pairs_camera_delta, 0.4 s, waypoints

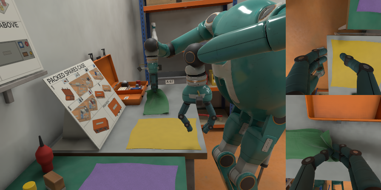R 63 -31 1199, 8 96 27, 6 -28 96, 0, tips 0 -9 145, 12 5 147, -12 3 146. L 179 105 725, 10 95 30, -98 4 20, 32, tips 0 25 145, 12 -24 146, -12 -24 146. Base. Camera 400, -9 -95 -30

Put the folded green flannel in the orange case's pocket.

R: position x=+16 y=-52 z=+26 rotation rx=-1.1 ry=-21.2 rz=-6.3 thumb thumb_x=+0 thumb_y=+29 thumb_z=-19 index index_x=+0 index_y=-25 index_z=-14 middle middle_x=+0 middle_y=-22 middle_z=-13 | L: position x=-1 y=+0 z=+1 rotation rx=+0.4 ry=+0.0 rz=-0.2 grip=+1 thumb thumb_x=+0 thumb_y=+0 thumb_z=+0 index index_x=+0 index_y=+0 index_z=+0 middle middle_x=+0 middle_y=+0 middle_z=+0 | base forward=+0 left=+0 turn_left=+0.0
